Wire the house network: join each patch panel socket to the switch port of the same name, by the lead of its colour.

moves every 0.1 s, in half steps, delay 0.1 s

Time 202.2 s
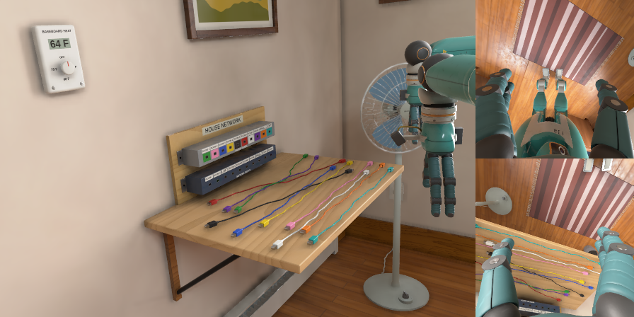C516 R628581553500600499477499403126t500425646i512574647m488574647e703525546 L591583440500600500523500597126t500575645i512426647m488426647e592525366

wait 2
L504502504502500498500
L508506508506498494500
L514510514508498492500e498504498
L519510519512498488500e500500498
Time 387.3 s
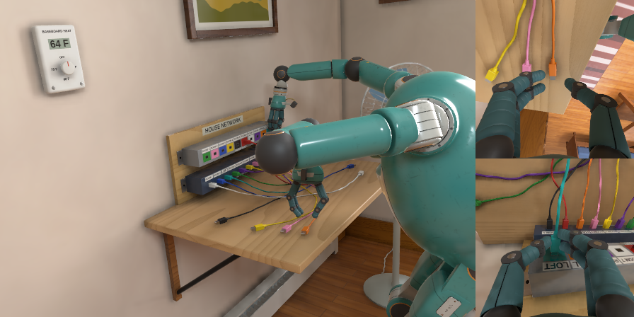C516 R532597681483598494451487414008t500488645i512512646m488514647e614539663 L541624523492599490588502453029t500524646i512477646m488477647e517560460

hold
hold
R490500506
R484500513
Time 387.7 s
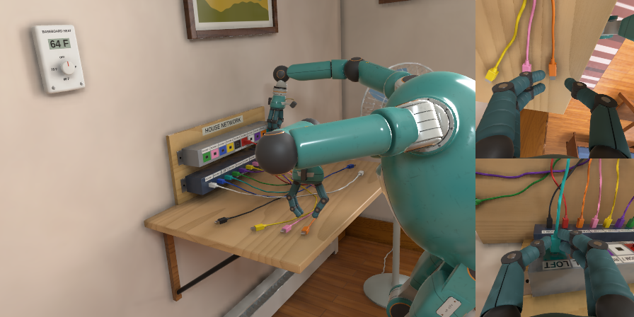C516 R532597681483598494451486414008t500488645i512512646m488514647e613539663 L540624523492599490588502453029t500524646i512477646m488477647e517560460

R478500515
R477500517
hold
hold
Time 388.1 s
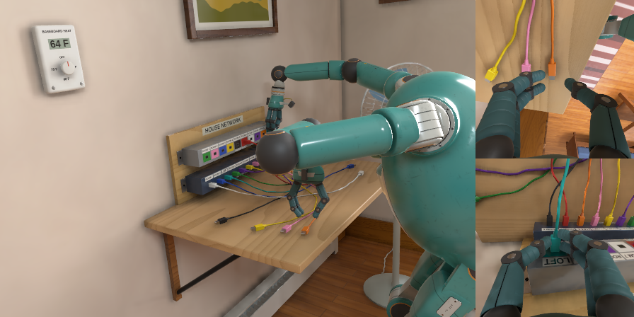C516 R530597682484599493451486414008t500488645i512512646m488514647e610540662 L541624523492599490588502453029t500524646i512477646m488477647e517560460

hold
R490500508
R494500504
R498500500
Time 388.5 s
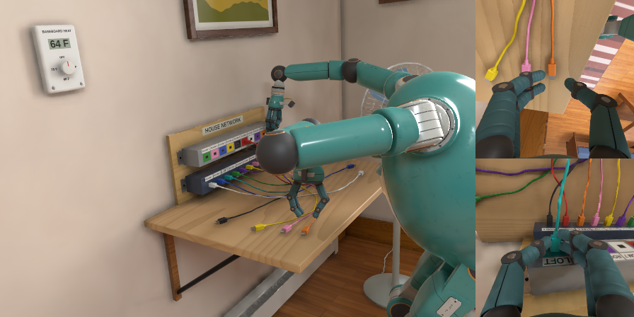C516 R530597682484598494451486414008t500488645i512512646m488514647e611539662 L541624523492599490588502453029t500524646i512477646m488477647e517560460

R502500498
hold
R500500498
hold
hold
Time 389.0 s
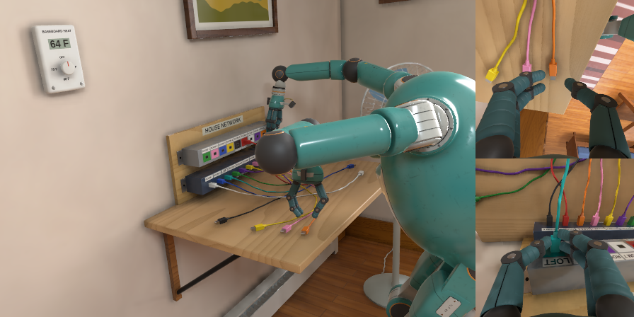C516 R530597682483598494451486414008t500488645i512512646m488514647e612539663 L540625523492599490589502454029t500524646i512477646m488477647e517560460

hold
L498518504500498500500t500498500i500501500m500501500
L498536506500494500500t500493498i500505499m500505499
L498544506t500498500i500501500m500501500
L498544506500496500500t500493498i500505499m500506499
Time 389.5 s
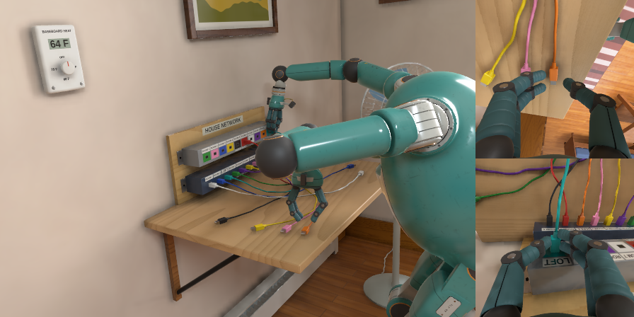C516 R530597682483598494451486414008t500488645i512512646m488514647e613539663 L540631524493599490590502456023t500520645i512480646m488480646e517565461

L498538504t500500501i500501501m500501501
L500530500t500496499i500503499m500504499
L500516498t500502501i500500501m500499500
Lm500499500
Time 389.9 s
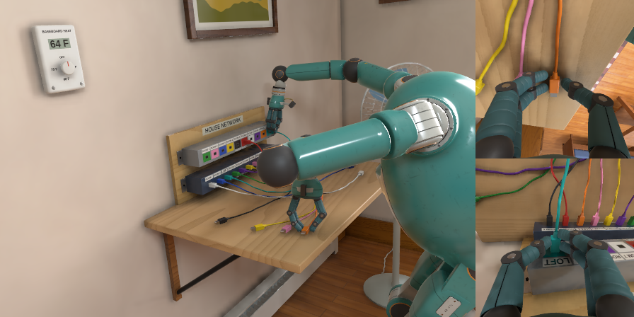C516 R530597682483598494451486414008t500488645i512512646m488514647e613539663 L540637525493599490590502457018t500518645i512482646m488483646e517568461

Lt500503501i500499501
Lt500503501i500498501
Lt500503501
hold
Lt500504501i500497501
hold
Lt500498501i500502501m500504500
L502502498t500497501i500503501
Lt500496500m500504500
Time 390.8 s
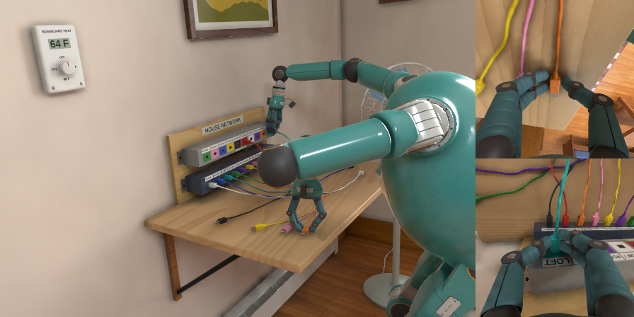C516 R530597682483598494451486414008t500488645i512512646m488514647e613539663 L540636525493599490590502457018t500518646i512482647m488484646e517568461

Lt500495500i500505500m500504500
Lt500495500i500506500m500505500
L504502498t500500499m500499500
Lt500501500i500505500m500499500
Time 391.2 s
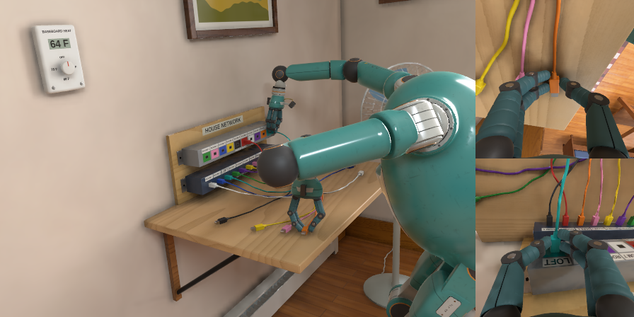C516 R530597682483598494451486414008t500488645i512512646m488514647e613539663 L540636525493599490590503457012t500515646i512486647m488485647e517568461

Li500506500
hold
L502504498t500496499i500503499m500503499
Lt500490496i500506497m500508497
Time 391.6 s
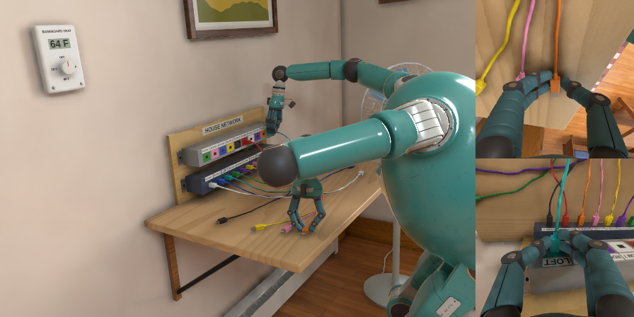C516 R530597682483598494451486414008t500488645i512512646m488514647e613539663 L540636525492599491590503457012t500516646i512488647m488485647e517568461

Lt500484493i500510495m500512496
Lt500484493i500512495m500512496
Li500512495m500512495
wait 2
Rt500514494i500490496m500487495 L502480500498502498500
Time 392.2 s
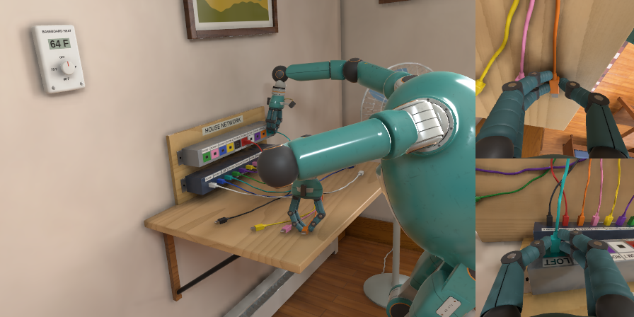C516 R530597682483598494451486414008t500488645i512512646m488514647e613539663 L540637525493599490590503457008t500513645i512489646m488487646e517568461

Rt500504497i500498498m500496497 L502456508498504498500
Rt500493500i500507500m500505499 L499436532500514500500
R502496498t500489500i500511500m500508499 L498430554500526500500e490458552
R508478498t500489501i500511501m500509500 L496428568500532500500e490454566
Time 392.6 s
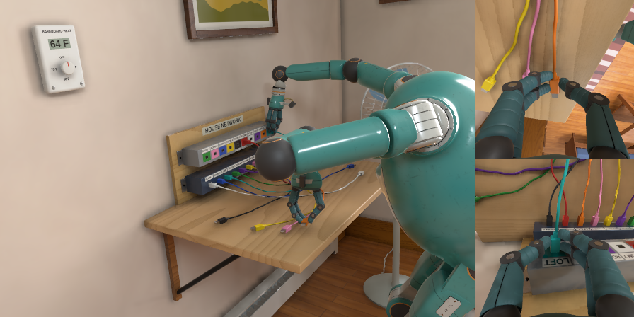C516 R530597681483598494451486414014t500484645i512515646m488516646e613539663 L540627529492599490587502450008t500513645i512489646m488487646e515562468

R516462495500504500500t500494501i500506501m500506501 L496430572500534500500
R521460481502514498500m500502500 L496430574500534500500
R525464467504526498500 L495428576500534500500
R525476459504532496500 L496434572500532500500
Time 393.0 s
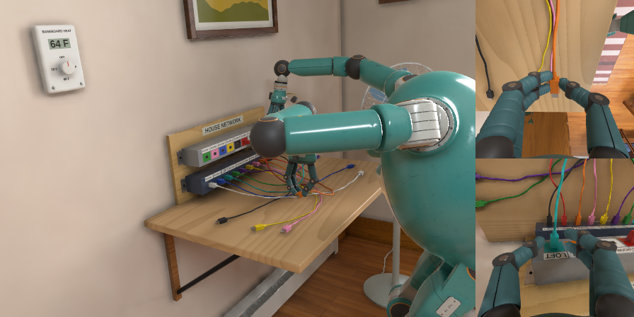C516 R534589679483598497445488418030t500476646i512523647m488523646e618535664 L538611545490599492571502430008t500513645i512489646m488487646e515553483

R523486459504536494500t500501500e520478497 L496440566502530500500
R521488459504536494500 L496454552502524500500
R523488459504534496500 L497468534500516500500
R523490461502532496500 L499484516500508502500
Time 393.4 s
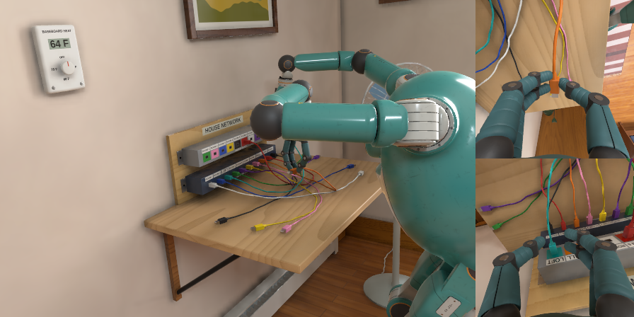C516 R539586670486599504425493434029t500476646i512523647m488522646e623531664 L537599558489599495556502417008t500513645i512489646m488487646e516547493

R523490465502530496500
R523490467502530494500
R521490469502528494500 L500500500
R517492477502522496500
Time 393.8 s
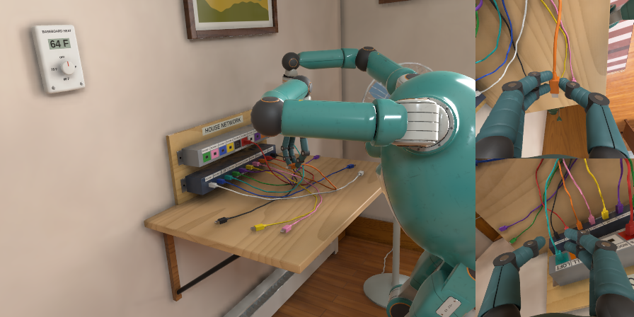C516 R544583663491599509412497453029t500477646i512523647m488522646e625529663 L537598559488599495554502416008t500513645i512489646m488487646e516547493

R513496484500516498500
R508498492500508498500
hold
hold
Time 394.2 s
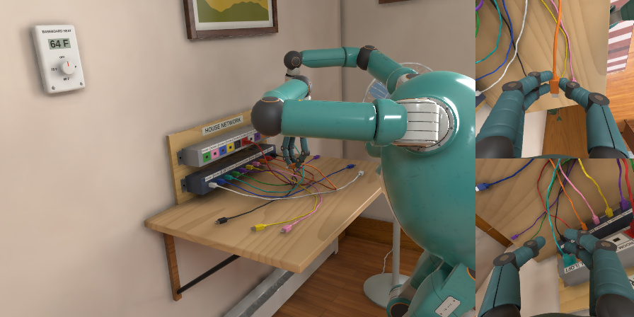C516 R547582660494599511408498462029t500477646i512523647m488522646e625528663 L537598559488599495554502416008t500513645i512489646m488487646e516547493

hold
B501500499
B504499491
B511496477
B520493462
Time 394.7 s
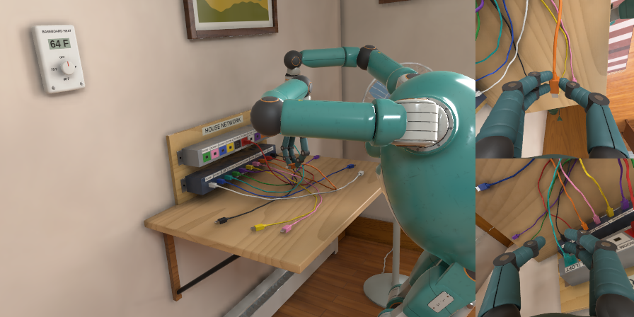C516 R548582662494599511407498463029t500477646i512523647m488522646e627528665 L537598561488599495553502415008t500513645i512489646m488487646e514547498

B528491448
B533489438
B535487431
B535487430
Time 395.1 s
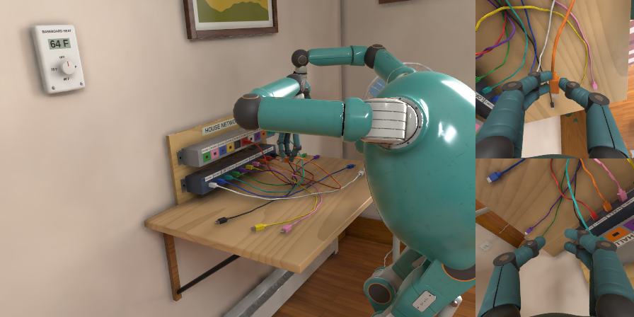C516 R561582683496599512402499479029t500477646i512523647m488522646e642528673 L534598586488599497538502408008t500513645i512489646m488487646e500547530

B534488432
B531489440
B526491450
B518494464
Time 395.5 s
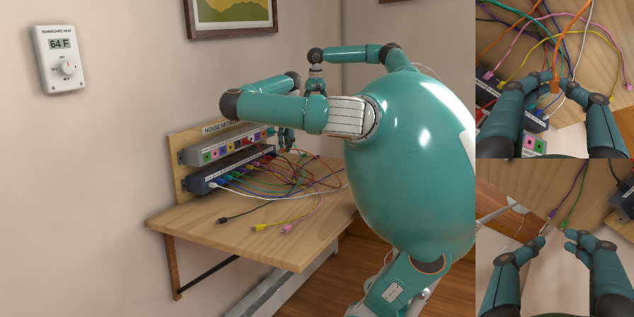C516 R582582704498599512400498498029t500477646i512523647m488522646e658528679 L536598615487599499519502402008t500513645i512489646m488487646e492547564

B510497480
hold
hold
hold
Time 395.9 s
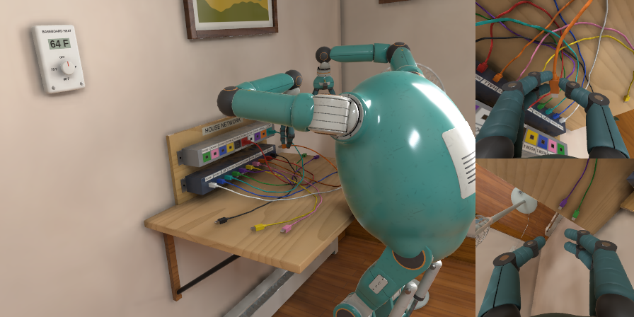C516 R589582709499599512400498504029t500477646i512523647m488522646e661528680 L538598622487599500514502401008t500513645i512489646m488487646e492547571

hold
hold
hold
hold
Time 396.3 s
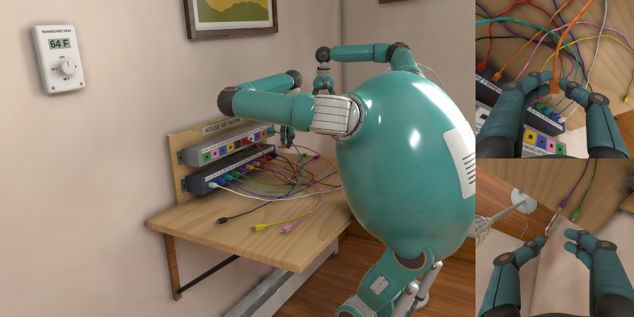C516 R588582709499599512400498504029t500477646i512523647m488522646e661528680 L538598622487599500514502401008t500513645i512489646m488487646e492547571

hold
L498496512500508500500
L499490526502518500500
L499484540504526500500
L498480548504532498500
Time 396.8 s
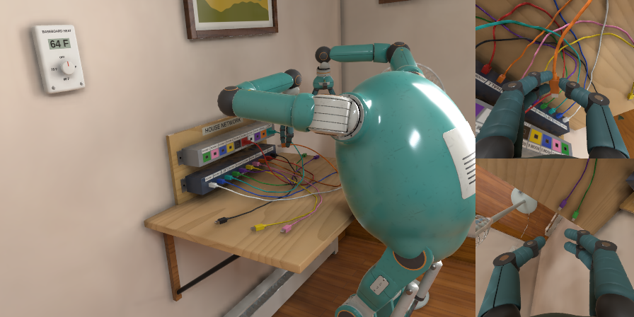C516 R588582709499599512400498504029t500477646i512523647m488522646e661528680 L538597626488599502505503400008t500513645i512489646m488487646e493546572

L496478552504536498500
L498478554504538500500
L498478554504538500500
L498478554504538498500
